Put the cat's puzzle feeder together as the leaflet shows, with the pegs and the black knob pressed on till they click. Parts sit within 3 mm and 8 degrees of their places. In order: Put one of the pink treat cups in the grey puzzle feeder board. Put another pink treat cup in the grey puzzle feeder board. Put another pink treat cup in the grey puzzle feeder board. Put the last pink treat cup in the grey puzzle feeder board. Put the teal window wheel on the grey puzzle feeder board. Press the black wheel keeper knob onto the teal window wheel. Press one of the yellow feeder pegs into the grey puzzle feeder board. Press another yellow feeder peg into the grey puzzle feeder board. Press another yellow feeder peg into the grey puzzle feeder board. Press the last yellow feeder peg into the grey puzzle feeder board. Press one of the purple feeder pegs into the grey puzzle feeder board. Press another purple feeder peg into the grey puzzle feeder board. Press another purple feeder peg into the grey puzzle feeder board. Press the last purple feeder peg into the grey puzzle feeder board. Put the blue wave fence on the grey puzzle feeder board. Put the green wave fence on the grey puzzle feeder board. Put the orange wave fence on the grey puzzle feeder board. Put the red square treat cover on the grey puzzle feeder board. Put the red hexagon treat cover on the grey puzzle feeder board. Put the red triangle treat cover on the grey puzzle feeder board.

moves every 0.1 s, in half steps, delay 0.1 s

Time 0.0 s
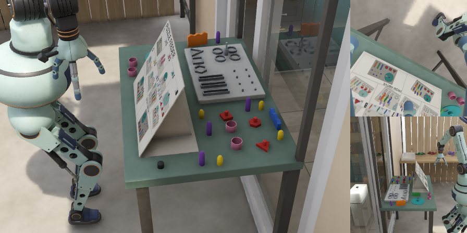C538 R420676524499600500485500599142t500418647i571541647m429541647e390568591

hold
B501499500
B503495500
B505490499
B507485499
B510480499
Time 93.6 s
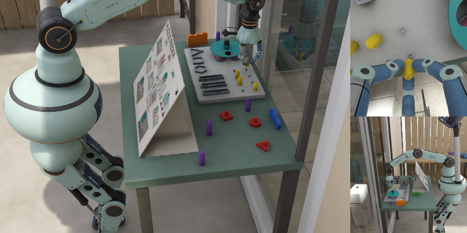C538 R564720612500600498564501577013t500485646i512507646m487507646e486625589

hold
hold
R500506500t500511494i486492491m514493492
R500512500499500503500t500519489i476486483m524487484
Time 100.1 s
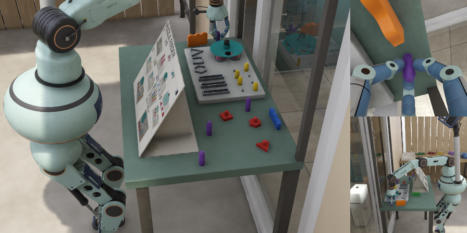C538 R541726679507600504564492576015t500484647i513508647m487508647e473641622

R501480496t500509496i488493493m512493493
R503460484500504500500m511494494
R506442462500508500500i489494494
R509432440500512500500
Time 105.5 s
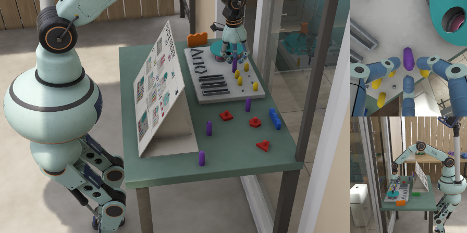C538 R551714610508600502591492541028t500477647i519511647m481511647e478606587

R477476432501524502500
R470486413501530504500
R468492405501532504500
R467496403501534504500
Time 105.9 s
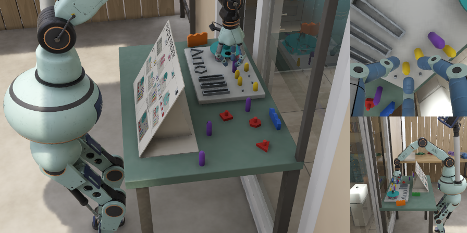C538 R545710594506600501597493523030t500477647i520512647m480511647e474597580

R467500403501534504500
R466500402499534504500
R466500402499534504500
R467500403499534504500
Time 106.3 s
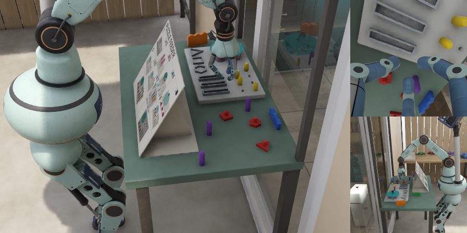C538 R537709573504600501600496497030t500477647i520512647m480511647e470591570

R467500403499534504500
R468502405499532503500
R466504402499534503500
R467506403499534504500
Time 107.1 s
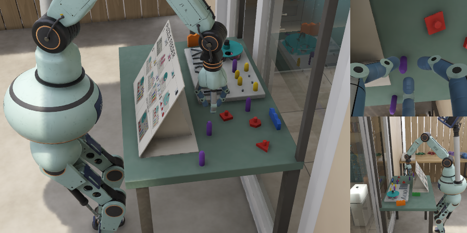C538 R522712531500600501586500449030t500477647i520512647m480511647e465587551

R491524467498510501500
R495518485498506501500
hold
R500502500
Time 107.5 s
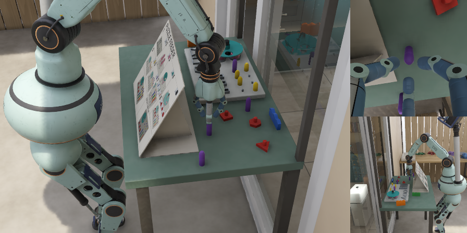C538 R520716525499600500582501443030t500477647i520512647m480511647e467590546

hold
hold
R501514502
R503530501
R503536501
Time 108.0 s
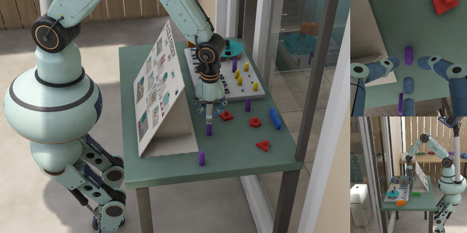C538 R520718525499600500582501443030t500477647i520512647m480511647e467590546

R500534500t500506500i496497500m504497500
R500528500
R500522500t500506500i496497500m505498500
Rt500506500i496498500m505498500
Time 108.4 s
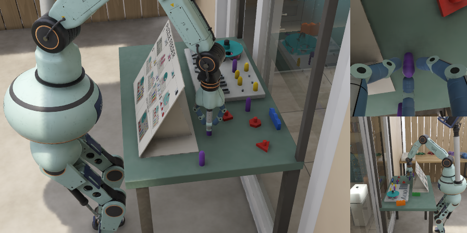C538 R520725525499600500582501443023t500481647i517510647m483510647e471595545

R500502500t500506500i496498500m505498500
Rt500506500i495498500m505497500
Rt500503498i497498498m503498498
R500502500t500506496i493495495m507495495
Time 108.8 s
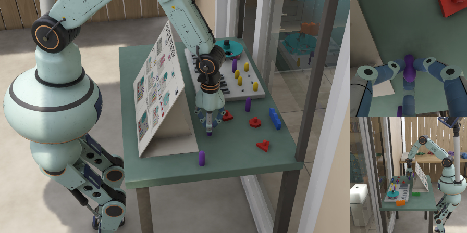C538 R520726525499600500582500443015t500486648i514508647m486509648e472596545

Rt500509495i488493493m512492493
Rt500510495i488493493m513492493
hold
R501490504
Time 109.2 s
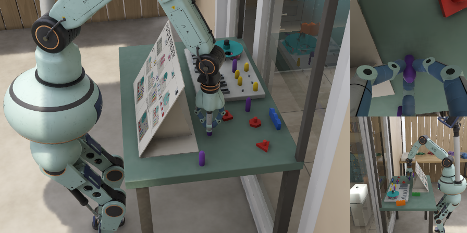C538 R520727525499600500582500443013t500487647i513507646m487508646e472596545

R505474509500498500500
R515466526500494500500
R530466551500490500500
R543468570500486500500
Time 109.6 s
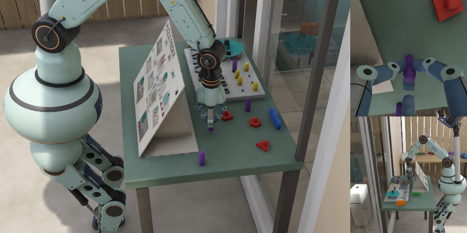C538 R522722528500600500583500444013t500487647i513507646m487508646e470593547

R547468577500484500500
R548474579500486500500
R551482582500486500500
R553490581500484500500
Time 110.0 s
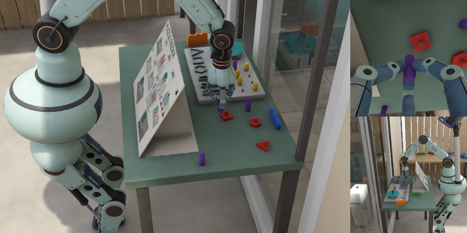C538 R532715544500600499589500454013t500487647i513507646m487508646e471593556

R553498581500484500500
R553502581502484499500
R553500579501486497500
R549500574499486498500
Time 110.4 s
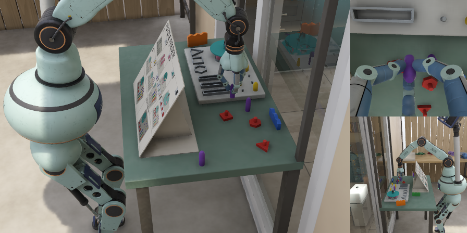C538 R544714562499600499594500465013t500487647i513507646m487508646e476599564

R541502564500488500500
R531508547502492499500
R517516526502494499500
R508516512
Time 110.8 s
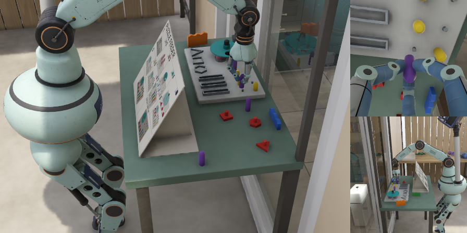C538 R554715576500600499596500473013t500487647i513507646m487508646e481606571

hold
hold
R500500500
hold
R500502500t500516491i481489488m520489487
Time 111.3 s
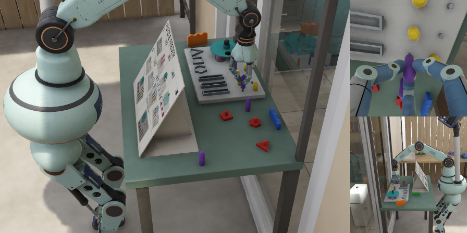C538 R555717577500600499597500474013t500487647i513507646m487508646e482608572

R500508500t500525484i471484478m530483477
R501514502t500526483i469483476m531482474
R501516502
R500516500
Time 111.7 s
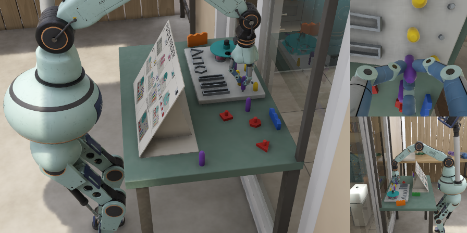C538 R555719578500600499597500474011t500488646i513507646m488508646e483609572

R499516498
R500520500i469482475m530482475
R500524500
R500524500500500500500
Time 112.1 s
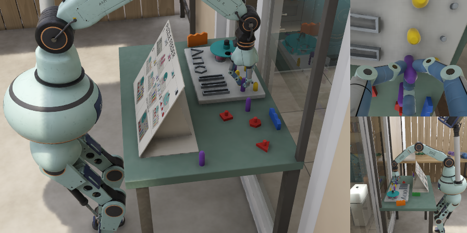C538 R555721578500600499597500474011t500489645i513507646m488508645e484610572

hold
R500512500
R502502499
R502498499
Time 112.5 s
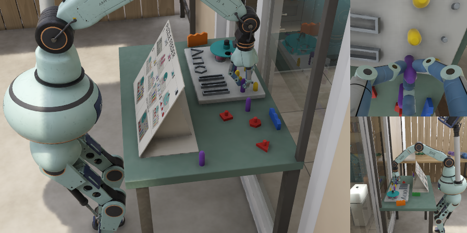C538 R555721578500600499597499474011t500488645i513507645m488507645e484611572

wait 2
Rt500513493i483490490m517490490
Rt500499500i499500500m501500500
Rt500498500i502501500m498501500
Rt500497500i503502500m497502500
Rt500494500i504503500m496503500
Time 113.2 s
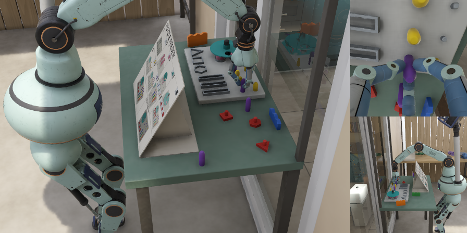C538 R555721578500600499597500474015t500486646i515508646m487508646e483610572

Rt500493500i504503500m495503500
Rt500495500i502502500m497501500
Rt500498500
hold
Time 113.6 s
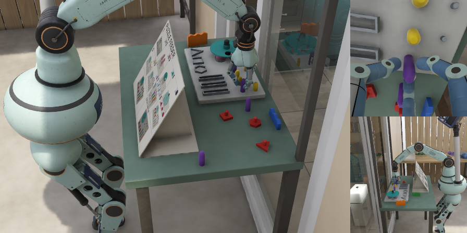C538 R555721578500600499597500474027t500479646i519511646m482511646e484610572

hold
R500478500
R499458498
R494454483500492500500i500500501
R488460466500484500500
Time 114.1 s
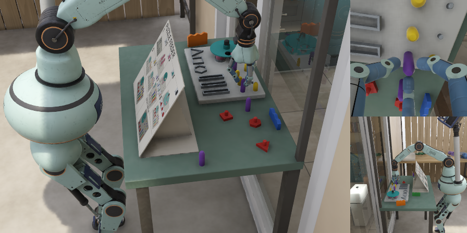C538 R555717577500600499597499474027t500478646i518511646m482510646e482608572

R483470444503474501500
R479482427503468501500
R475492415501464502500
R473500416501464502500
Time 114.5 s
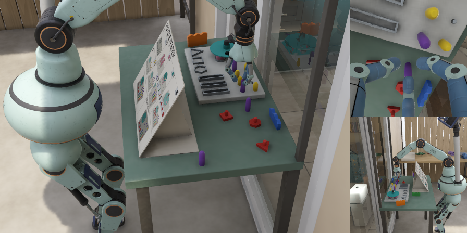C538 R551710566500600501600500492027t500478646i519511647m482510646e478601566

R474504418500464500500
R473508416500462500500
R473510416501462502500
R472510417501464502500
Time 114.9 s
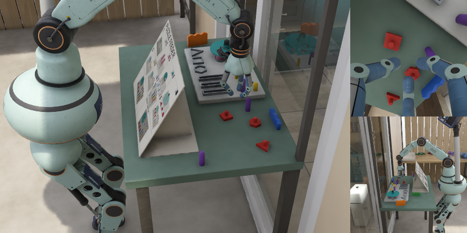C538 R545711547500600501598500521027t500478646i519511647m482510646e476598557

R470510419500464500500
R470508419500464500500
R470508419500464500500
R473508416500462500500
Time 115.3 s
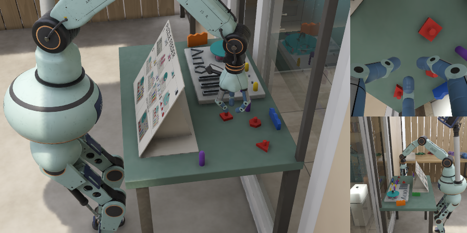C538 R538713529499600502588500547027t500478646i519511647m482510646e474597548

R477510413501462502500
R478512412501464502500
R477512413502464499500
R472510419502464499500
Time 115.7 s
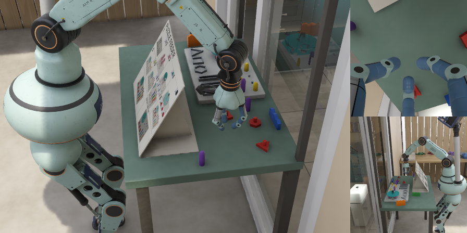C538 R533715510497600503571500570027t500478646i519511647m482510646e473600538

R459504429500464500500
R444496441499464498500
R436490456499466498500
R439492470498472501500
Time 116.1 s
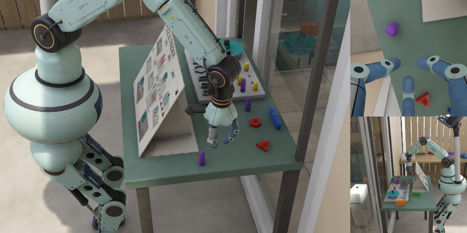C538 R523716494497600504549498587027t500478646i519511647m482510646e469599530

R454502484498482501500
R471512491500490500500
R486510496500494500500
hold
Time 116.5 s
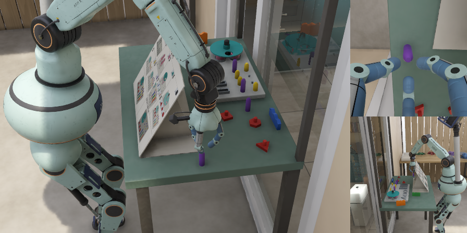C538 R513716490497600504535498594027t500478646i519511647m482510646e465595527

hold
hold
R501516502
R501532502
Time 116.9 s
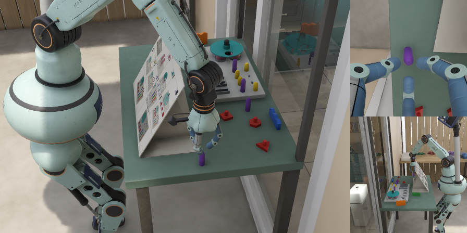C538 R512717490497600503534498594027t500478646i519511647m482510646e464595527

R501536502
R500532500t500504501i495497500m503498501
R500526500
R500522500t500505500i495497499m504498500
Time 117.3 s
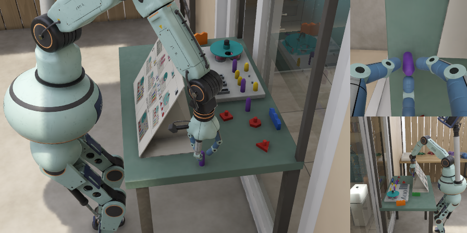C538 R512724490497600503534498594023t500480647i516510647m483510647e467599526

R500512500t500506500i495497500m505497500
Rt500506500i495497500m505497500
Rt500501499i499499499m501499499
Rt500504497i494496496m506497496
